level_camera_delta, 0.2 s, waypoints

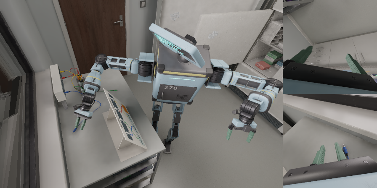R -377 953 572, -27 67 -70, -93 0 36, 32. L 612 832 447, -4 91 -42, 100 1 -9, 110. Base. Camera 1031, 3 73 69, 100 -5 0

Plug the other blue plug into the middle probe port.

R497505501500500500500 L500500500 B500500500
